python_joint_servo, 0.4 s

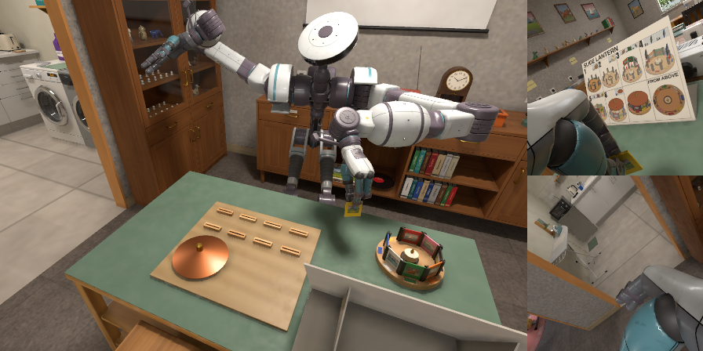R joints 79 119 -10 132 -108 99 0, 490 -608 463, 86 -35 -36, -48 -78 -40, 119, tips 21 -14 152, 30 130 154, 6 130 155. L joints 131 42 -90 119 41 -100 101, 781 128 145, 29 8 -95, -85 -44 -30, 0, tips 21 -49 153, 25 -68 155, 9 -55 80. Torso joints 275. Base. Camera 1464 -16 648, -83 -16 -53, -19 98 0
right.servo_j([1.386, 2.079, -0.182, 2.302, -1.892, 1.719, 0.003])
right.gripper.move(0.119)
right.move_thumb(0.021, -0.014, 0.152)
right.move_index(0.030, 0.130, 0.154)
right.move_middle(0.006, 0.130, 0.155)
left.servo_j([2.289, 0.726, -1.578, 2.084, 0.707, -1.742, 1.761])
left.gripper.move(0.000)
left.move_thumb(0.021, -0.049, 0.153)
left.move_index(0.025, -0.068, 0.155)
left.move_middle(0.009, -0.055, 0.080)
torso.move(0.275)
base.move(0.000, 0.000, 0.000)

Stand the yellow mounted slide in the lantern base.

right.servo_j([1.384, 2.080, -0.178, 2.302, -1.891, 1.721, 0.003])
left.servo_j([2.311, 0.777, -1.565, 1.944, 0.877, -1.866, 1.694])
left.move_thumb(0.022, -0.058, 0.150)
left.move_index(0.026, -0.061, 0.152)
